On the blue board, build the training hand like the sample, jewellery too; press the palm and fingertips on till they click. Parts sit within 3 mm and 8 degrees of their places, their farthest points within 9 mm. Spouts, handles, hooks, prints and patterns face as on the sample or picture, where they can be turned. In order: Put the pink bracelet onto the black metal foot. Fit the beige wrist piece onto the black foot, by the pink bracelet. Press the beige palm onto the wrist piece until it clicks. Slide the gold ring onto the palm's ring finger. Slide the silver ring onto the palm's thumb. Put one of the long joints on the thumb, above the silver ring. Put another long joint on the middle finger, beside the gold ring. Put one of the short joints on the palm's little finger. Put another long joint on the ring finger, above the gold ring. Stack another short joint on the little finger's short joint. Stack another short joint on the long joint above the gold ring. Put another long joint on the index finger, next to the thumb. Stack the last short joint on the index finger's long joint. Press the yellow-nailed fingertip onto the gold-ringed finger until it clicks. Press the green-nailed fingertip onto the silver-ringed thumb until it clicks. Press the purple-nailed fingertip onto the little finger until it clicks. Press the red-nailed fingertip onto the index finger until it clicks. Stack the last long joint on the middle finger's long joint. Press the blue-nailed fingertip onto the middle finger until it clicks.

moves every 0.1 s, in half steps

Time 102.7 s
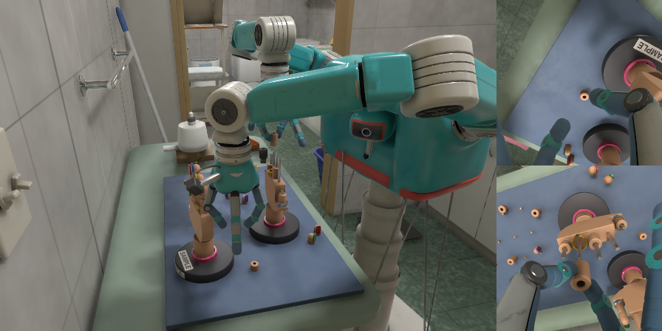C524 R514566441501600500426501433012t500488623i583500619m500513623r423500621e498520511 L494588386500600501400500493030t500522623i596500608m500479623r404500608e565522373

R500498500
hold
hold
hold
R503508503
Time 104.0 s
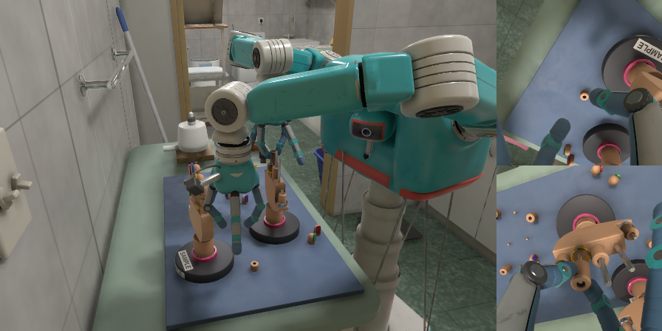C524 R514578441503600501426503433012t500488623i583500619m500513623r423500621e496527511 L494588386500600501400500493030t500522623i596500608m500479623r404500608e565522373

R501534501t500507496m500491496r501500500
R501524501t500503499m500497499
R503514500t500499500m500501500r499500500
R503506500t500498500m500502500r499500500
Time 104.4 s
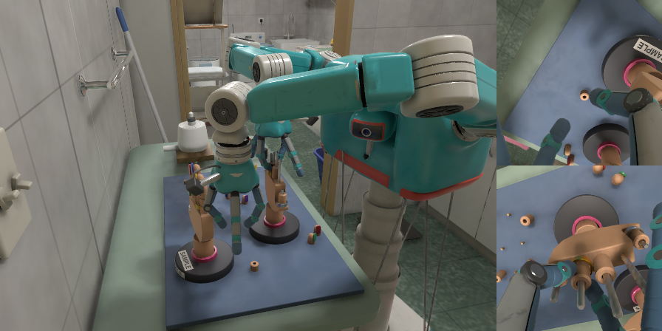C524 R514584441503600501426503433014t500487623i583500619m500515623r423500621e495531511 L494588386500600501400500493030t500522623i596500608m500479623r404500608e565522373

Rt500497500m500503500
R501498501t500496500m500504500
Rt500493500i506500496m500506500r491500495
Rt500494500i507500495r490500494
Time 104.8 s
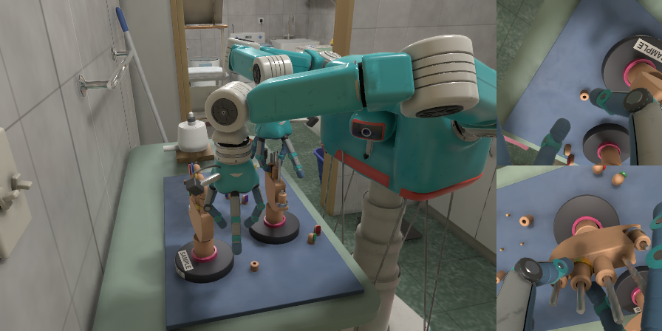C524 R514584441503600501426503433022t500483623i584500618m500518623r420500621e495531511 L494588386500600501400500493030t500522623i596500608m500479623r404500608e565522373

Rr491500494
R501492501i504500497r490500492
R501482501t500499500i504500497r492500494
R501464501i508500493r492500494
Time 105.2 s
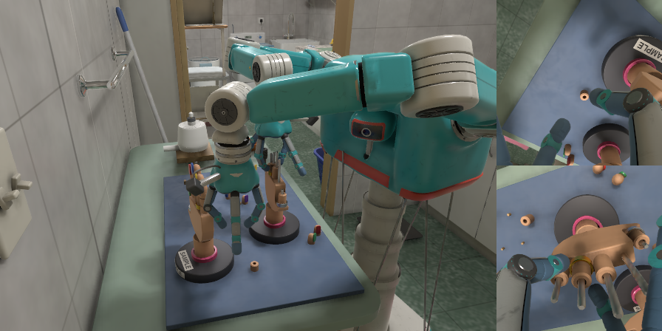C524 R514583441503600501426503433029t500479623i590500614m500522623r408500612e495530511 L494588386500600501400500493030t500522623i596500608m500479623r404500608e565522373

R501438501e510462502
R500426511i503500497
R496444542501502501500
R489476573501504501500t500497500m500503500
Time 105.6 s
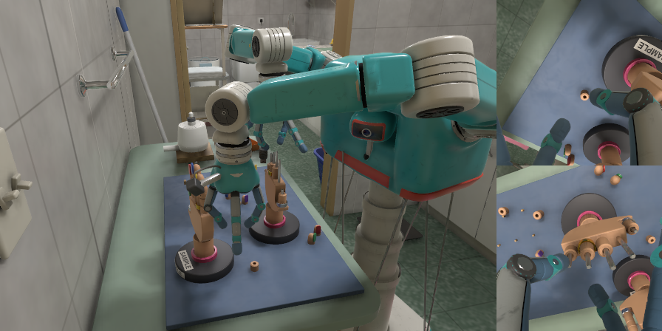C524 R513570445502600501425502434030t500478623i592500613m500522623r404500609e496523515 L495588386500600501400500493030t500522623i596500608m500479623r404500608e565522373

R486514587499506501500i502500498
R487542589499506501500t500498500m500502500
R488556586501506501500
R488560583
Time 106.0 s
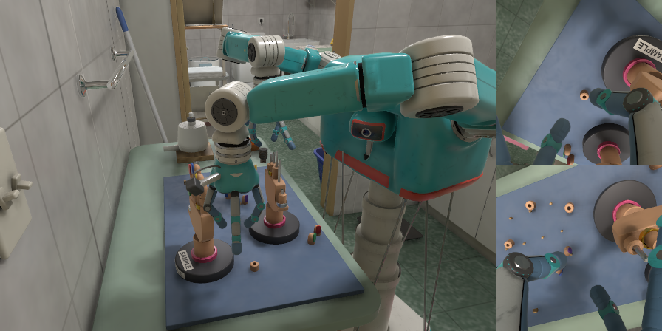C524 R510578464501600500422501437035t500476623i590500614m500524623r404500609e489527533 L494588386500600501400500493030t500522623i596500608m500479623r404500608e565522373

R488562580500504500500
R488564580500506500500e488530580
R489564579500506500500e493526580
R489564579501504501500
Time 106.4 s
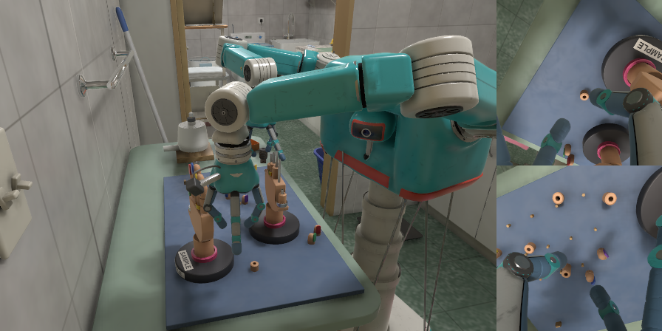C524 R507592482501600500420501440035t500476623i590500614m500524623r404500609e486533551 L494588386500600501400500493030t500522623i596500608m500479623r404500608e565522373

R488564577501504501500
R488562577499506501500
R489558573499506501500
R492548562
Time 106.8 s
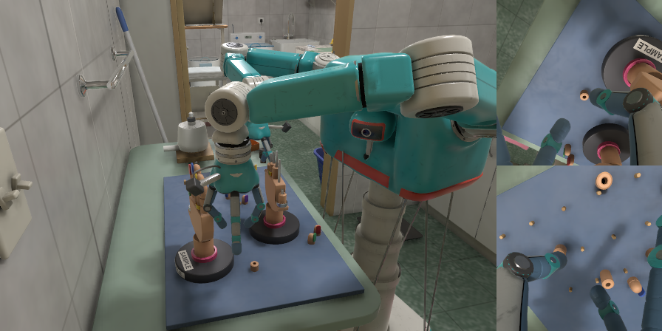C524 R504607499500600500418500443035t500476623i590500614m500524623r404500609e487540568 L494588386500600501400500493030t500522623i596500608m500479623r404500608e565522373

R493534542501502501500
R496518525
R500506511
hold
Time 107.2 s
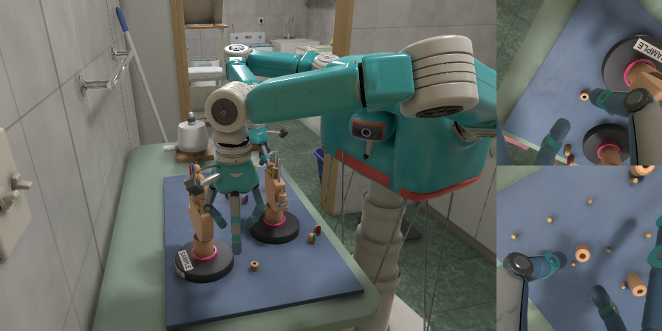C524 R503612505499600500417500444035t500476623i590500614m500524623r404500609e489542574 L494588386500600501400500493030t500522623i596500608m500479623r404500608e565522373

hold
R501508499t500502500i506500494m500498500
R500522497499502499500t500503499i506500495m500496499
R499536496t500507498i504500497m500490497r501500501
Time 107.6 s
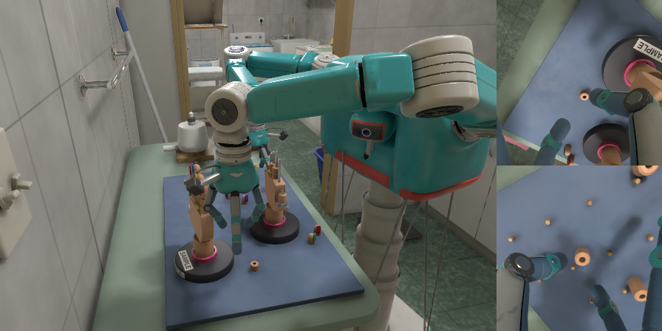C524 R503615505500600500417500444032t500477623i592500613m500523623r404500609e489544574 L494588386500600501400500493030t500522623i596500608m500479623r404500608e565522373

R499542496t500502499i504500496m500497499r499500499
R500536497t500504499i502500499m500494498r501500501
R501526499500500500500t500502501i503500497m500499501r499500499
hold
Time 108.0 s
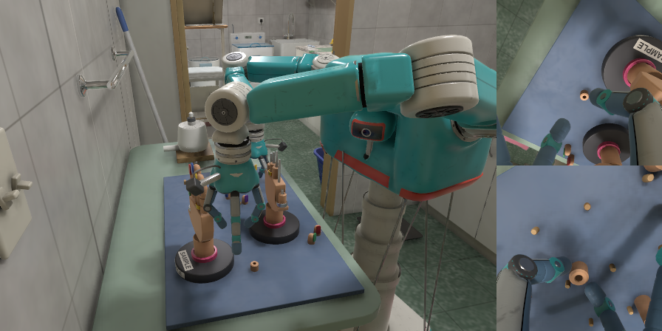C524 R503623504500600500417500444021t500482622i594500610m500516621r405500610e488549572 L494588386500600501400500493030t500522623i596500608m500479623r404500608e565522373

R501502501t500502501i502500498m500499502
Rt500504500m500497501
Rt500504500m500496500
Rt500504500m500495500
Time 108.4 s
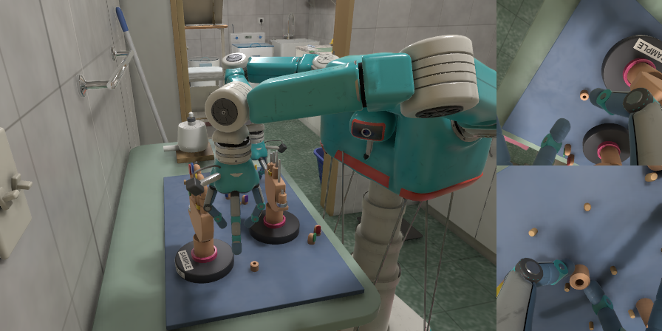C524 R503624504500600500417500445016t500486623i596500609m500515623r405500610e488550572 L494588386500600501400500493030t500522623i596500608m500479623r404500608e565522373

Rt500504500m500495500
R503494500t500501499m500497498
R503484497t500505497i498500502m500492495r500500499
R503472492t500508495i495500504m500488492r503500502
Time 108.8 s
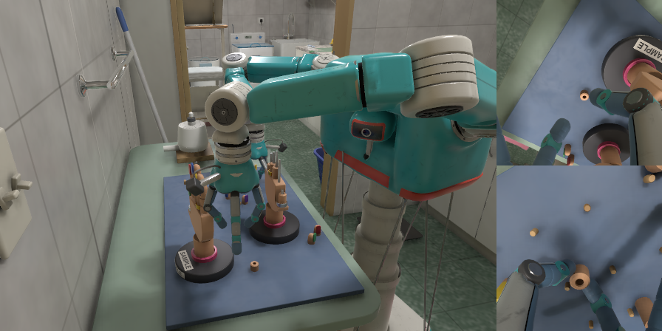C524 R503622504500600500417500444013t500486623i596500609m500513623r406500610e488549572 L494588386500600501400500493030t500522623i596500608m500479623r404500608e565522373

R504456477t500509495i495500504r505500504e493470481
R507440463i495500504m500489494r505500504e491464464
R511430448i495500504m500489495r504500503
R512424437i495500504
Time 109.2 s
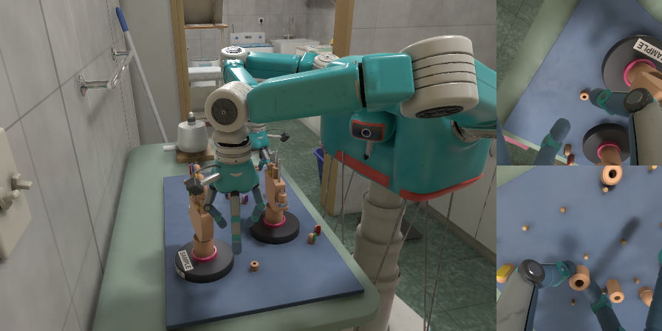C524 R504611496500600500417500445012t500487622i590500614m500512622r413500616e486543565 L494588386500600501400500493030t500522623i596500608m500479623r404500608e565522373

R513422430i494500504r502500501
R515424425t500508496i494500504m500488494
R515426425i494500504
R515428425i494500503r503500502
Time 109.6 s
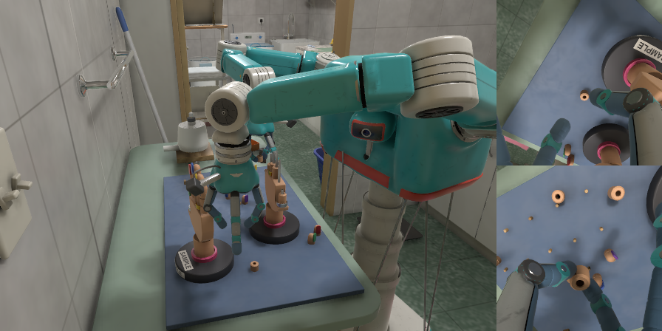C524 R507594480501600500417500445012t500487622i583500618m500512622r415500617e485535549 L494588386500600501400500493030t500522623i596500608m500479623r404500608e565522373

R515428425i496500502r504500503
R515428423
R515430420i497500501r501500500
R515434420r498500498
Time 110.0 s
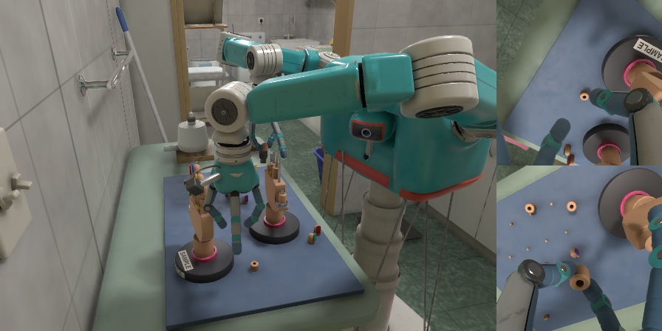C524 R510579462501600500417501445012t500487622i579500620m500512622r418500620e489528531 L494588386500600501400500493030t500522623i596500608m500479623r404500608e565522373

R515444423
R515456428i498500501
R511478451e521488455
R507500472e512494475
